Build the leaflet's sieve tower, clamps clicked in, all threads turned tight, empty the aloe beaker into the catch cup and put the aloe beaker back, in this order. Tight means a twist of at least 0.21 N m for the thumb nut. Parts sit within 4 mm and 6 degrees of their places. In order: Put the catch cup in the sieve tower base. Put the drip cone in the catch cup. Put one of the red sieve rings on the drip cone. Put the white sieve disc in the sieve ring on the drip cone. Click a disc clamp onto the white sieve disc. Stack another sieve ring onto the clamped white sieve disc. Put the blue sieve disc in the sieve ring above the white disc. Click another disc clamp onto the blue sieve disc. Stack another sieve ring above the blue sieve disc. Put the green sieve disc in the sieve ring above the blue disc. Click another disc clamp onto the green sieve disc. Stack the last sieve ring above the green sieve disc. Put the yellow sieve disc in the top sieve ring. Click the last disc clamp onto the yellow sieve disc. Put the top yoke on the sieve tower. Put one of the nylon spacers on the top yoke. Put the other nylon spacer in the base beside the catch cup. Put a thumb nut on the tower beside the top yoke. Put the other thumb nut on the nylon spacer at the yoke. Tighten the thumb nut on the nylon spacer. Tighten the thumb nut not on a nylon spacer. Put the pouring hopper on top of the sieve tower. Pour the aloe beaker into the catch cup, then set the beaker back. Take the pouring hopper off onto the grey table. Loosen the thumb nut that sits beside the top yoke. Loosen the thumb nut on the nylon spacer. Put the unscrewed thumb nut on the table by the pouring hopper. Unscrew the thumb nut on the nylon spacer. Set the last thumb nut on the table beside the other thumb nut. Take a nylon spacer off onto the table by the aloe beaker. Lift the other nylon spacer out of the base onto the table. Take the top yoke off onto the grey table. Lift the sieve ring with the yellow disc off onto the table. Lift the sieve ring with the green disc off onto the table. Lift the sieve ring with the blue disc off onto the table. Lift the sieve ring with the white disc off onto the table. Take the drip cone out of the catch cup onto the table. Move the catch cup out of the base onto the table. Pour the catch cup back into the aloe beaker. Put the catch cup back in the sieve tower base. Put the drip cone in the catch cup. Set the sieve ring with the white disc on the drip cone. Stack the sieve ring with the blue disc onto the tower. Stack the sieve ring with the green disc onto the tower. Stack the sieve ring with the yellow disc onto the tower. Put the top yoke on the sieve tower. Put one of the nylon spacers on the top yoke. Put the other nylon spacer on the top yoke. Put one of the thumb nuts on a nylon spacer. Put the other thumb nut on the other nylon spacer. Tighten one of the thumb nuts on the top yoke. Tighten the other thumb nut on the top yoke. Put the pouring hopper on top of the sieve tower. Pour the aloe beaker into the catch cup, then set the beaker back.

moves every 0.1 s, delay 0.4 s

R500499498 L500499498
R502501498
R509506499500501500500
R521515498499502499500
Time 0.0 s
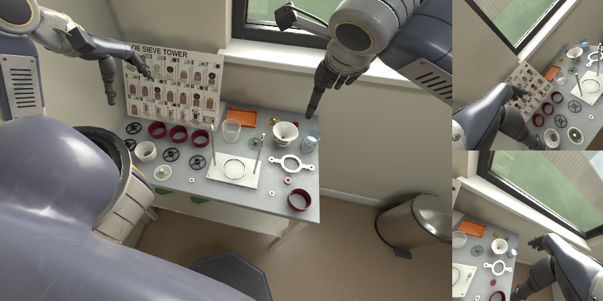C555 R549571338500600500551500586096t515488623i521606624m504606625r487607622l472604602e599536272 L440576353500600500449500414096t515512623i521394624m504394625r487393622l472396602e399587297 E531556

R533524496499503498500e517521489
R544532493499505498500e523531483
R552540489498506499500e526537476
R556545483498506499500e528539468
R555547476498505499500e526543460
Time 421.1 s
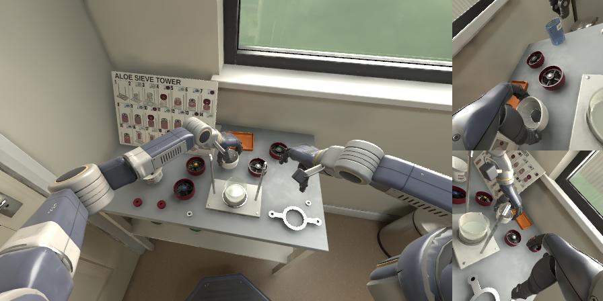C551 R549628334501600500465500594092t515493624i523600625m506600625r490540566l479539559e623567264 L501653367500600499424499435070t516495624i524411625m506411625r490457556l478458551e422593300 E495552

L500504499t499487500e502498501
L500509499
L499510499
L499509498
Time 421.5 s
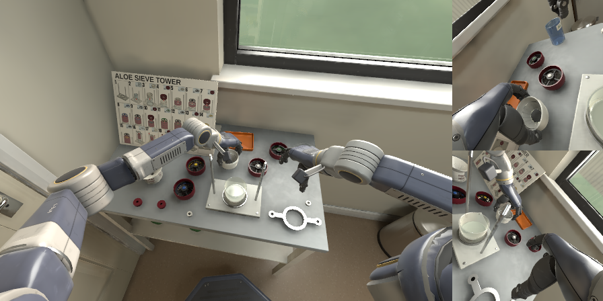C551 R549628334501600500465500594092t515493624i523600625m506600625r490540566l479539559e623567264 L501653367499600500424500435070t516495624i524411625m506411625r489457556l478458551e422593300 E495552

L499505499
hold
hold
R493495498500501500500 L499500499t501490500i499504500m500505499
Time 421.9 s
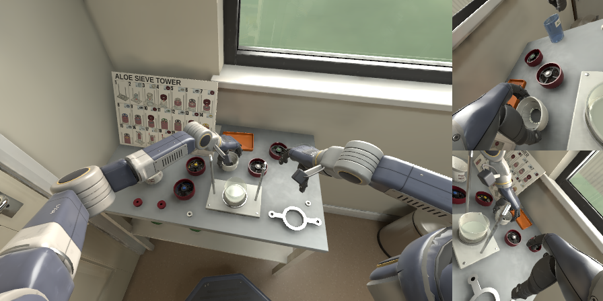C551 R549629334501600500465500594092t515493624i523600625m506600625r490540566l479539559e623568264 L501657367499600500424500435069t515495624i524411625m506411625r489457556l478458551e423594299 E495552

R484489497500502500500 L499499499t500497500i500501500m500502500
R473480495500503500500 L499497499t500501500i500499500m500499500
R463473494500504500500 L499493499t500502500i500498500m500498500
R456473495500505500500e479498556 L499481500t500503500i500497500m500497500
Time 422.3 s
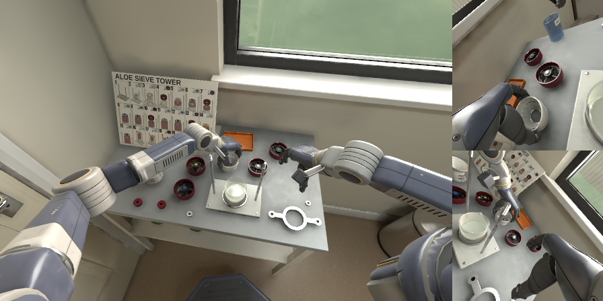C551 R549629334501600500465500594092t515493624i523600625m506600625r490540566l479539559e623568264 L501658367499600500424500435069t515495624i524411625m506411625r489457556l478458551e423595299 E495552

R452476497500506500500e470497564 L498469499t500504500i500496500m500496500
R450482500500505500500e458498565 L493458497500499500500t500509500i500490500m500491500r500502504l501502504
R449490503500505500500e452500560 L485453495500498500500i500492500r500501504l500501503
R451501505500505500500e450504550 L473458491499498499500r500502507l501502506
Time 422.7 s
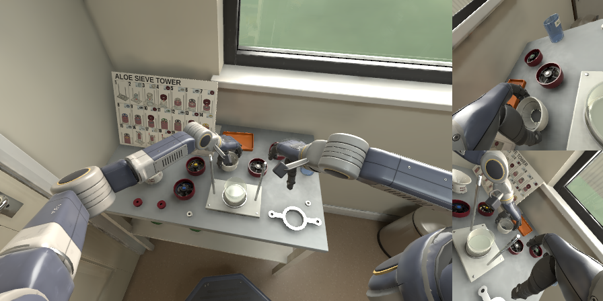C551 R536619332500600500470500595092t515493624i523600625m506600625r490540566l479539559e619569275 L501656367499600500424500435073t515498624i524409625m506409625r489457556l478458551e423594299 E495552

R455511505500505500500e453509538 L463467487499498499500
R468525501500505500500e465515522 L455479485500497500500r500500504l500500503
R482537497501504500500e479519508 L451488483500497500500r500500502l500500502e464500474
R496544493501504501500e492523498 L451494483499498500500r500500502e467502471
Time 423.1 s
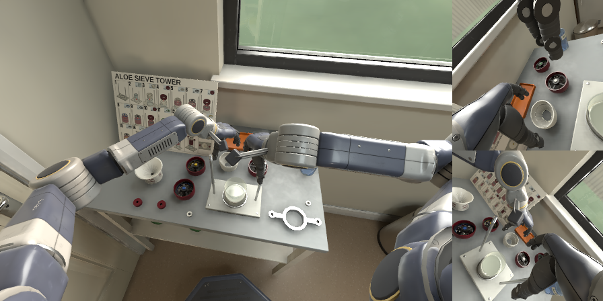C551 R515613333500600500478500598092t515493624i523600625m506600625r490540566l479539559e603568301 L496638366500600501426500433091t515506624i524400625m506400625r490459559l478460554e417589300 E495552

R505545491500504501500e500524492 L455496485499498500500e473502472
R507535493500504500500e502519492 L467497489r500500502l501500501e481501479
R504522495e500511495 L479498494
R502511497500501500500 L490500497
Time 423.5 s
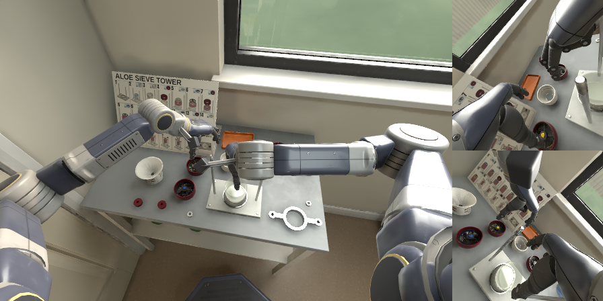C551 R504626333500600500485500599092t515493624i523600625m506600625r490540566l479539559e587574312 L477630359501600500428501430092t515507624i524400625m506400625r490459564l478460558e402587291 E495552

L497500499500499500500
hold
hold
hold
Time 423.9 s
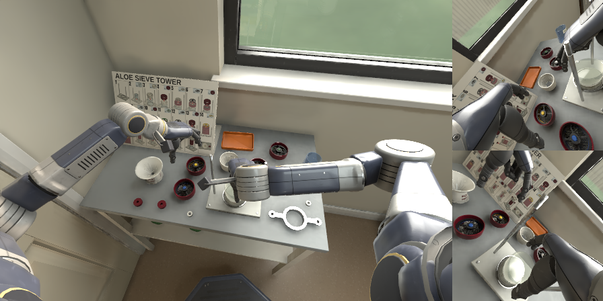C551 R506639331500600500490500599092t515493624i523600625m506600625r490540566l479539559e587582310 L464629356501600500430500429092t515507624i524400625m506400625r490459566l479461559e393588282 E495552

hold
hold
R501500500
hold
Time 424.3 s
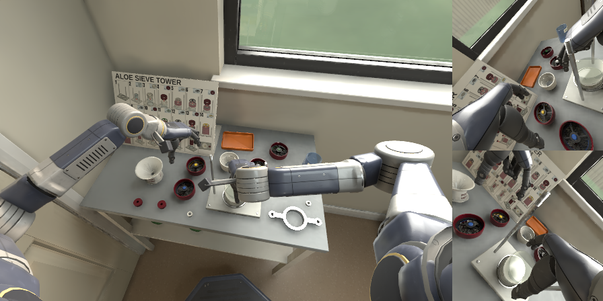C551 R506640331500600500490500599092t515493624i523600625m506600625r490540566l479539559e587582309 L463629356501600500430500428092t515507624i524400625m506400625r490459566l479461559e392588281 E495552

hold
hold
R501507499
R501515499
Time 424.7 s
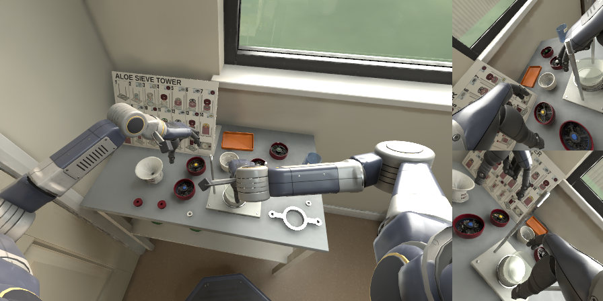C551 R506640331500600500490500599092t515493624i523600625m506600625r490540566l479539559e587582309 L463629356501600500430500428092t515507624i524400625m506400625r490459566l479461559e392588281 E495552

R501517499
R501515499
R501509499
hold
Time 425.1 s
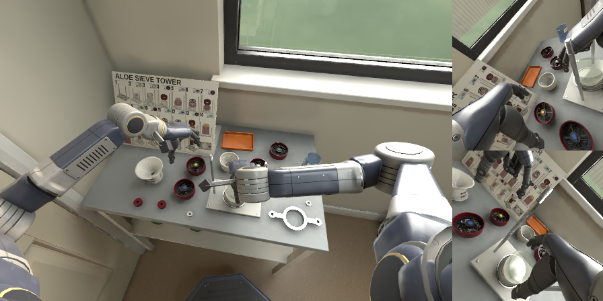C551 R506642331500600500490500599092t515493624i523600625m506600625r490540566l479539559e588583309 L463629356501600500430500428092t515507624i524400625m506400625r490459566l479461559e392588281 E495552

hold
hold
Rt500509500i500491500m500492500
R500500500t500512500i500488500m500488500
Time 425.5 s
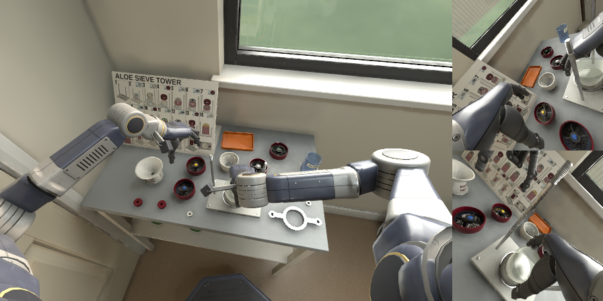C551 R506648331500600500490500599092t515493624i523600625m506600625r490540566l479539559e588586307 L463629356501600500430500428092t515507624i524400625m506400625r490459566l479461559e392588281 E495552

Rt500509500i500492500m500493500
R500500499t500506500m500497500r500500499
Rt500512501i500495501m500496500r500500497l500501498
Rt501520500i500491501m500491500l501500497
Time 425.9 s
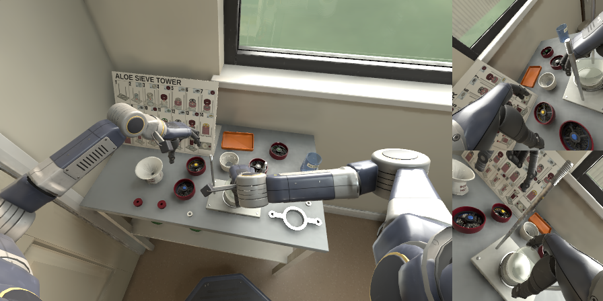C551 R506648331500600500490500599083t515498625i523595626m506597625r490540566l479539559e588586307 L463629356501600500430500428092t515507624i524400625m506400625r490459566l479461559e392588281 E495552

Ri499489500m500491499r500500497l501501497
Rt501519499i499488500m500490499r500500497l501501498
R501498499r500500497l500500498
R501496499t501520499r500500497l500500498e500496502
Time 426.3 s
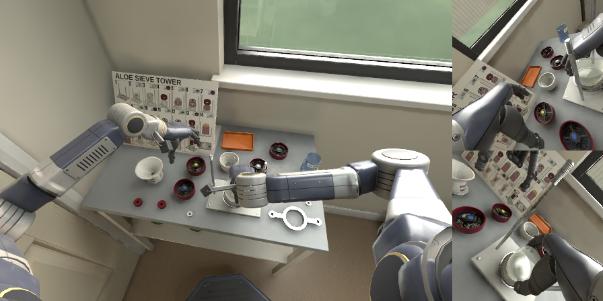C551 R506648331500600500490500599071t515505625i524591626m506591625r490540564l479539558e588586307 L463629356501600500430500428092t515507624i524400625m506400625r490459566l479461559e392588281 E495552

R500495499r500500497l500500498e500495503
R499494499
R500492499r500501498l500501498
R500491499
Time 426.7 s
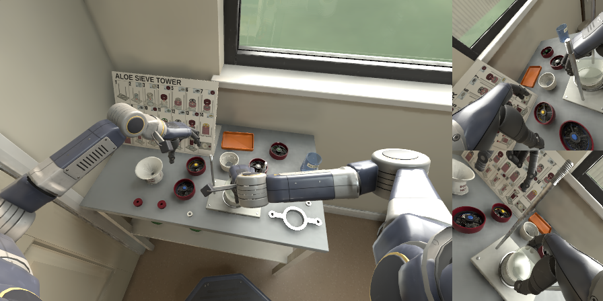C551 R507647331500600500490500599069t515505625i524590626m506590625r490540561l479540555e588586307 L463629356501600500430500428092t515507624i524400625m506400625r490459566l479461559e392588281 E495552

R500491499
R500491500t502520499r499501499l500501498
R499490504
R497488510500499500500
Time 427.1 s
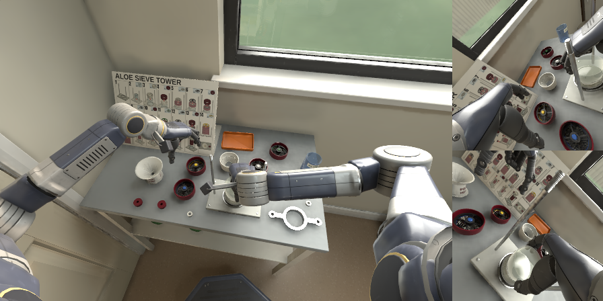C551 R507645331500600500490500599069t515505625i524590626m506590625r491540558l479541553e588584308 L463629356501600500430500428092t515507624i524400625m506400625r490459566l479461559e392588281 E495552

R493481520500498500500r500501499e497488508
R491475528501497500500e495482511
R495473530501497500500e498480509
R503475527500497500500e505483503
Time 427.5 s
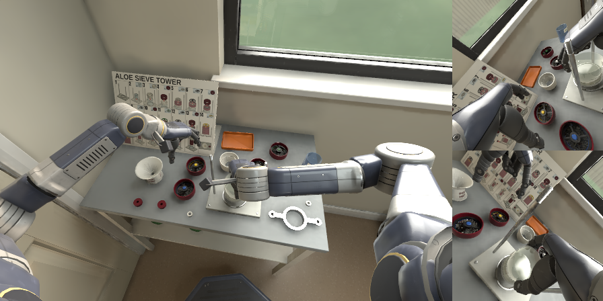C551 R506641333500600500490500599069t515505625i524590626m506590625r490541557l478542551e588583309 L463629356501600500430500428092t515507624i524400625m506400625r490459566l479461559e392588281 E495552

R517481518500497501500e518486493
R531489509501498501500e530490483
R543496500501497500500e539494472 L501499498
R549502494500497500500e543495463
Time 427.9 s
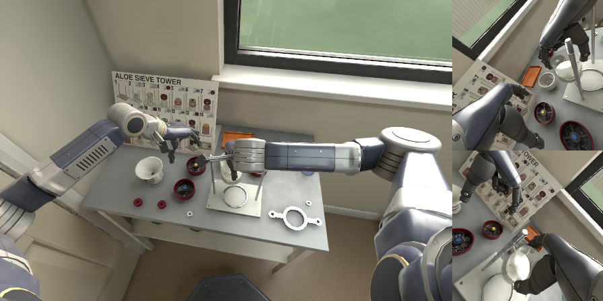C551 R504631344500600500486500599069t516505625i524590626m506590625r490542556l478542551e586576312 L463629356501600500430500428092t515507624i524400625m506400625r490459566l479461559e392588281 E495552

R550507490500497500500e541495458
R548511489500496500500e537495455
R546517488500496500500e531499453
R543522488500497500500e524499456
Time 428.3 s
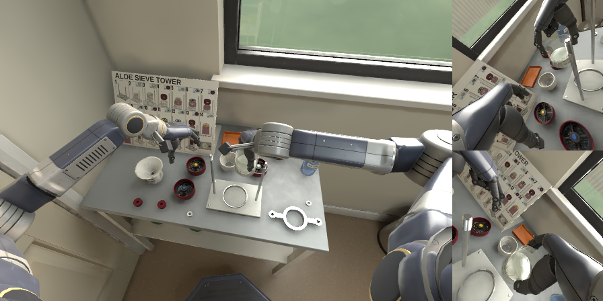C551 R518627348500600501481499598069t516505625i524590626m506590625r490542556l478542551e598571305 L463629355501600500430500428092t515507624i524400625m506400625r490459566l479461559e392588281 E495552

R535528487500497500500t500520499r500501499e516503463
R528530488e510506471
R519524491500499500500
R511515494
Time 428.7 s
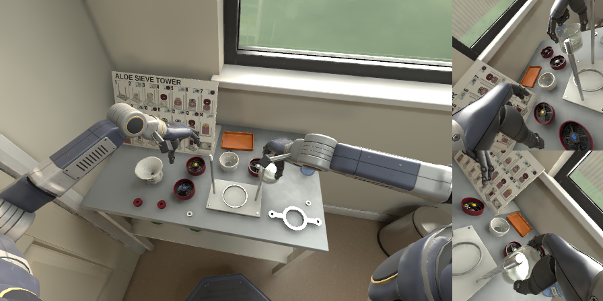C551 R539634344500600500476500597069t516505625i524590626m506589625r490542556l478542551e614570286 L463629356501600500430500428092t515507624i524400625m506400625r490459566l479461559e392588281 E495552

R504507496
hold
hold
hold
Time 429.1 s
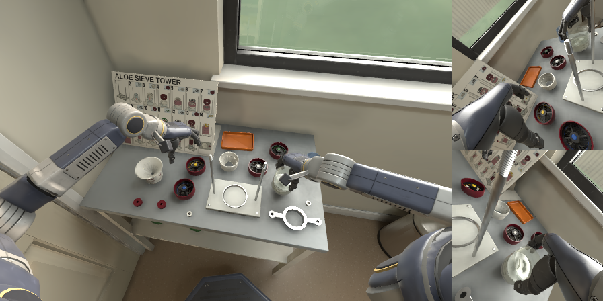C551 R549645340499600500473499596069t515505625i524590626m506590625r490543556l478542551e620572272 L463629356501600500430500428092t515507624i524400625m506400625r490459566l479461559e392588281 E495552

hold
hold
hold
R500502499
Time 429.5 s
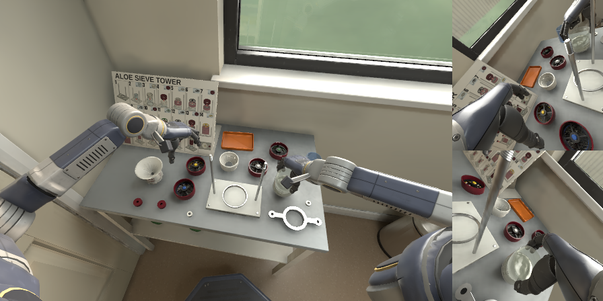C551 R550647339499600500473500596069t515505625i524590626m506590625r490543556l478542550e620573270 L463629356501600500430500428092t515507624i524400625m506400625r490459566l479461559e392588281 E495552

R500505499
R499507499
R499507499
R500506499
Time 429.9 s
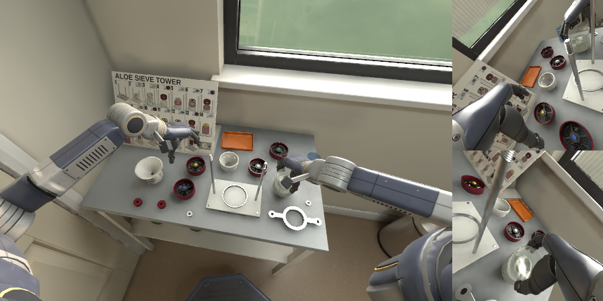C551 R550647339499600500473500596069t515505625i524590626m506590625r490543556l478542550e620573270 L463629356501600500430500428092t515507624i524400625m506400625r490459566l479461559e392588281 E495552

R500505499
R499503499
hold
hold
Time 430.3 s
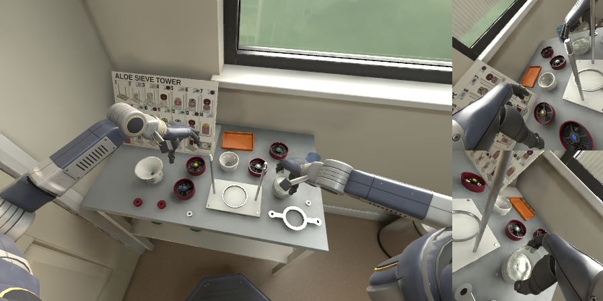C551 R550650339499600500473500596069t515505625i524590626m506590625r490543556l478542550e620575270 L463629356501600500430500428092t515507624i524400625m506400625r490459566l479461559e392588281 E495552

Rt502519499
Rt501509500i499495500m500496500
R500499499t500499500i500501500m500501500
Rt500498500i500502500m500502500
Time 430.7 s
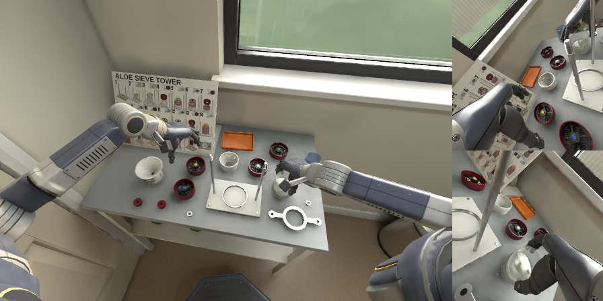C551 R550651339500600500473500596069t514505625i524590626m506590625r490543556l478542550e619576270 L463629356501600500430500428092t515507624i524400625m506400625r490459566l479461559e392588281 E495552

R500498499t500497500i500503500m500503500
R500496499t500497500i500504500m500504500
R500494499t500492500i500508500m500509500r500498502l500499502
R500487499t500490500m500510500r500499503l500499503
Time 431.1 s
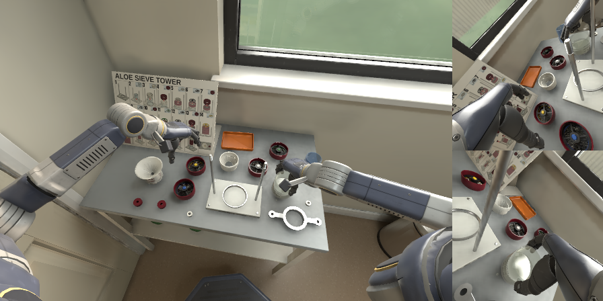C551 R550651339500600500473500596072t514504625i524591626m506591625r490543556l478542550e619576270 L463629356501600500430500428092t515507624i524400625m506400625r490459566l479461559e392588281 E495552

R500481499t501491499i500507500r500498507l501498506
R499479499l500499504
R499481499r500499503
R499489499t500499500r500500502l500500502
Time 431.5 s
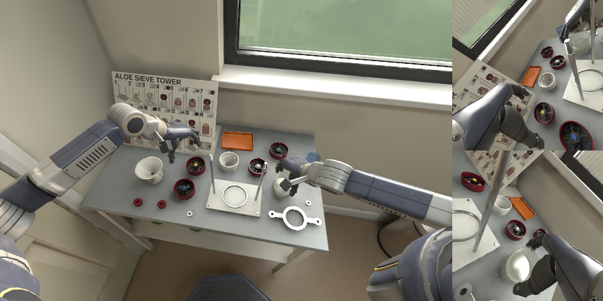C551 R550649339499600500473500596085t514498625i524598626m506598626r490542557l478541551e620575270 L463629356501600500430500428092t515507624i524400625m506400625r490459566l479461559e392588281 E495552

R500496499r500500502
hold
Rr500500502l500500502
Rr500500502
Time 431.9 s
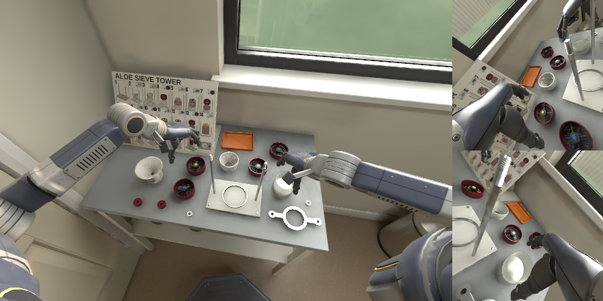C551 R550641339500600500473500596096t515491624i524603625m506603626r490541562l478540556e621570270 L463629356501600500430500428092t515507624i524400625m506400625r490459566l479461559e392588281 E495552

hold
Rl501500501
hold
Rl501499500
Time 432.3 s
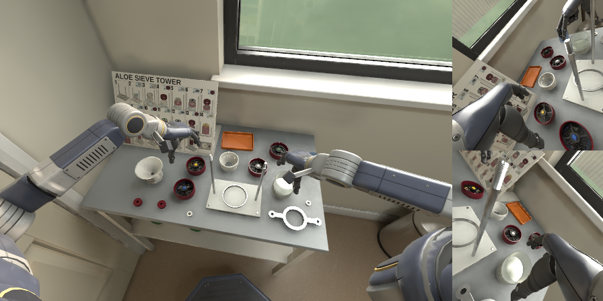C551 R550641339500600500473500596096t515491624i524603625m506603626r490541565l478540558e621569270 L463629356501600500430500428092t515507624i524400625m506400625r490459566l479461559e392588281 E495552

Re499510496
Re497525488
Re494533484
Re492534484
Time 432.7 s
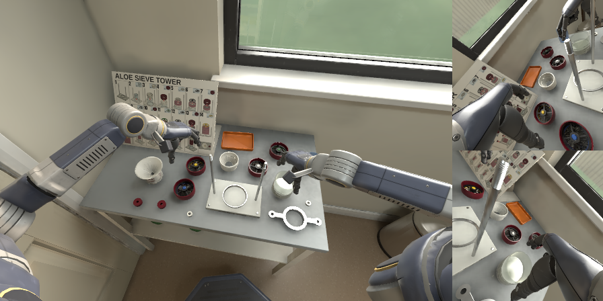C551 R550641339500600500473500596096t515491624i524603625m506603626r490541566l479540560e621569270 L463629356501600500430500428092t515507624i524400625m506400625r490459566l479461559e392588281 E495552

Re489535485
Re487535485
Re485531487
hold
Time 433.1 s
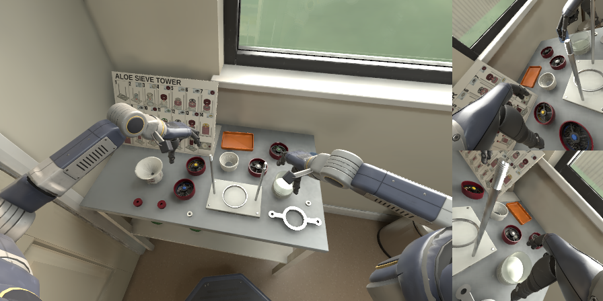C551 R550641339499600500473500596096t515491624i524603625m506603626r490541566l479539559e620578266 L463629356501600500430500428092t515507624i524400625m506400625r490459566l479461559e392588281 E495552

Re496507499
hold
hold
hold
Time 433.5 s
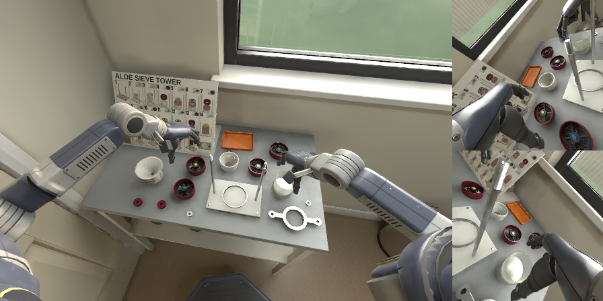C551 R550641339499600500473500596096t515491624i524603625m506603626r490541566l479539559e614593259 L463629356501600500430500428092t515507624i524400625m506400625r490459566l479461559e392588281 E495552

R502499499500501503500
R504498499499502506500
R508496500498503511500
R510496500498504515500
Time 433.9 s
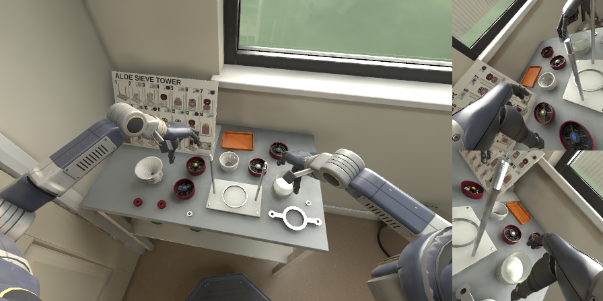C551 R550641339499600500473500596096t515491624i524603625m506603626r490541566l479539559e614594258 L463629356501600500430500428092t515507624i524400625m506400625r490459566l479461559e392588281 E495552

R512498500498505517500
R513500499497505518500
R512503499497505518500
R511507500498505518500
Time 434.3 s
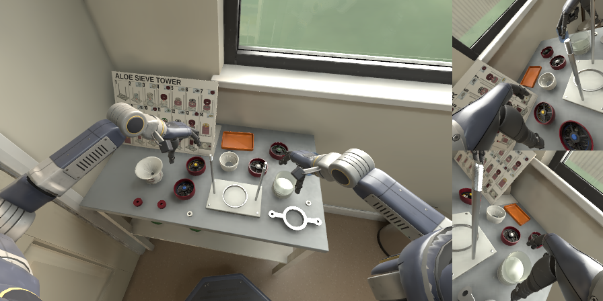C551 R552640339487599498477499597096t515491624i524603625m506603626r490541566l479539559e614594255 L463629356501600500430500428092t515507624i524400625m506400625r490459566l479461559e392588281 E495552

R509509500498505518500
R508509499497505518500
R507509499497505518500
R507509499498504516500
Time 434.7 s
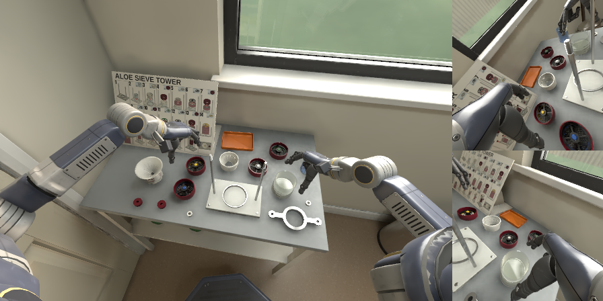C551 R556641340461592496485498599096t515491624i524603625m506603626r490541566l479539559e614594246 L463629356501600500430500428092t515507624i524400625m506400625r490459566l479461559e392588281 E495552

R505507499498503513500
R503505499499502509500
hold
R500500499500501501500
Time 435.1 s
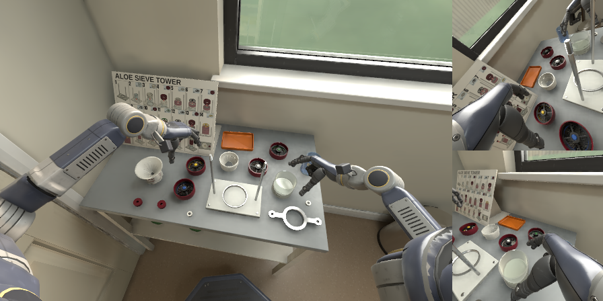C551 R559644340438578496493499600096t515491624i524603625m506603626r490541566l479539559e609600240 L463629356501600500430500428092t515507624i524400625m506400625r490459566l479461559e392588281 E495552

hold
hold
hold
hold
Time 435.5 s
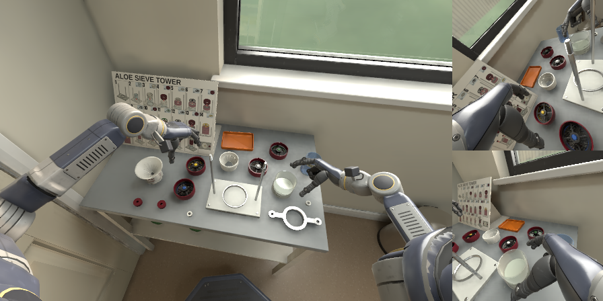C551 R560646340429571497495499600096t515491624i524603625m506603626r490541566l479539559e605605238 L463629356501600500430500428092t515507624i524400625m506400625r490459566l479461559e392588281 E495552

hold
R499500498
Re503496502
hold
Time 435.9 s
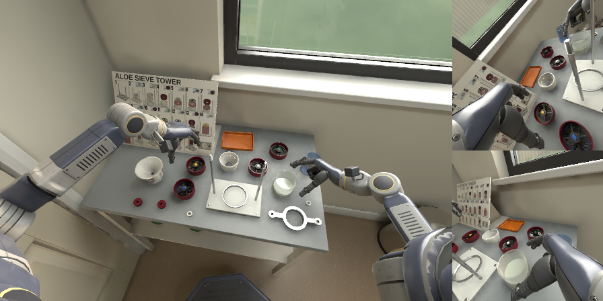C551 R560646340429571497496500600096t515491624i524603625m506603626r490541566l479539559e605605238 L463629356501600500430500428092t515507624i524400625m506400625r490459566l479461559e392588281 E495552

hold
hold
R493506499
R486512499499500500500
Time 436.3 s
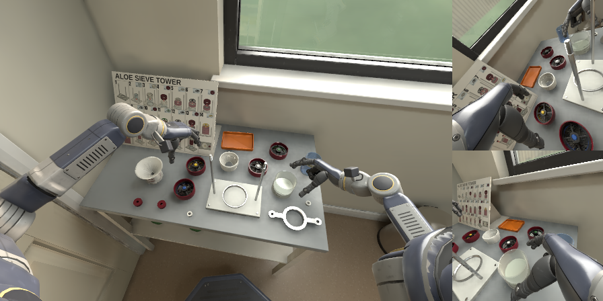C551 R560646340429571497496500600096t515491624i524603625m506603626r490541566l479539559e605605238 L463629356501600500430500428092t515507624i524400625m506400625r490459566l479461559e392588281 E495552

R483516499
R482516499
R484514498
R487511498
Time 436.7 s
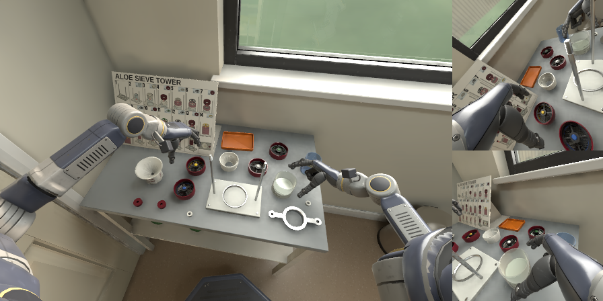C551 R558648340429571497496500600096t515491624i524603625m506603626r490541566l479539559e605605238 L463629356501600500430500428092t515507624i524400625m506400625r490459566l479461559e392588281 E495552

R493507499
hold
hold
hold
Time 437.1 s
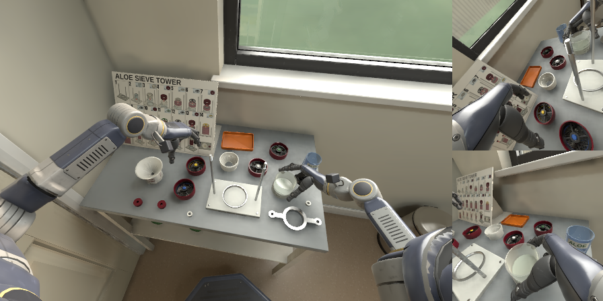C551 R551655339429571496496501600096t515491624i524603625m506603626r490541566l479539559e602608239 L463629356501600500430500428092t515507624i524400625m506400625r490459566l479461559e392588281 E495552

Rt500509501i500492500m500492500
R500500499t500513501i500488500m500489500
Rt500512500i500489500m500489500
Rt500509500i500490500m500488500
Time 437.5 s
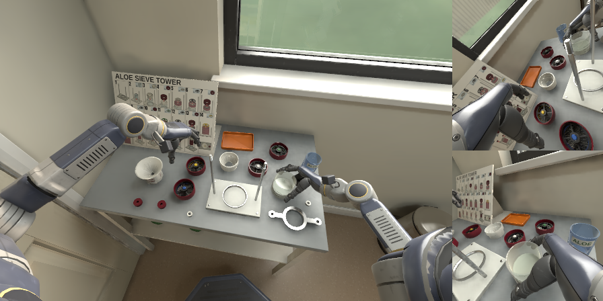C551 R550656339429571497496501600096t515491624i524603625m506603626r490540566l479539559e601609239 L463629356501600500430500428092t515507624i524400625m506400625r490459566l479461559e392588281 E495552

Rt500507499i500495500m500495500
Rt500504500i500499500m500499500
Rt501515500i500496500m500496499r500500498l500501498
Rt501525499i499491501m500490499r500500497l500500497
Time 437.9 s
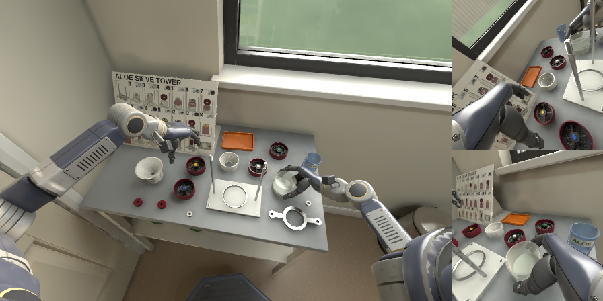C551 R550656339429571497496501600073t515503625i524591625m506592626r490540566l479539559e601609239 L463629356501600500430500428092t515507624i524400625m506400625r490459566l479461559e392588281 E495552

Rt501528498i499488500m500488498l501500497
R500499499t501527497i499486500m500486498r500500497l501500498
R500497499r500500497l501501498
R500495499t502527497l500500498
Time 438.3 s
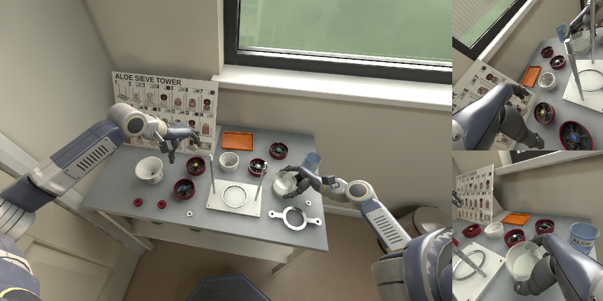C551 R550657339429571497496501600070t515505624i524590625m506591625r490540565l479539558e601609239 L463629356501600500430500428092t515507624i524400625m506400625r490459566l479461559e392588281 E495552

R500493499r500500497l500500498
R500489499
R501480499500501500500r500501497l500501498
R504471500500504500500
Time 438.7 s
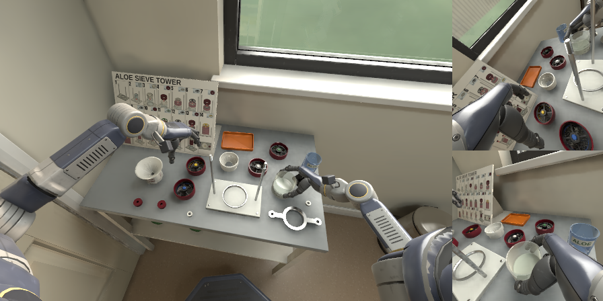C551 R550656339429571497496501600069t515506625i524589626m506590625r490540561l479540555e601609239 L463629356501600500430500428092t515507624i524400625m506400625r490459566l479461559e392588281 E495552

R514466504500510500500e513485494
R523464508500514500500r499501498l500501499e514483492
R532466512501517500500e511485493
R538470515501518500500e509488496
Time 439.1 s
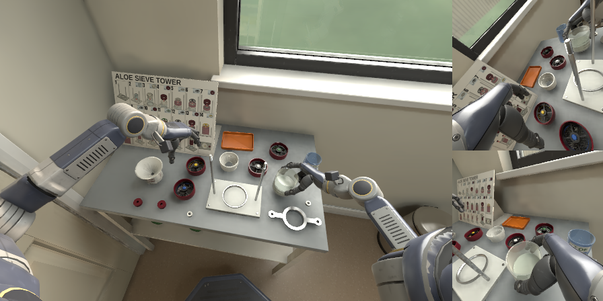C551 R550650339429571497497501600069t515506625i524589626m506590625r491541558l479540553e603607238 L463629356501600500430500428092t515507624i524400625m506400625r490459566l479461559e392588281 E495552

R541476516500518501500e507490499
R543482518500518501500t503527497r500501499l500501499e506492503
R544490520500518500500
R544496520500517500500
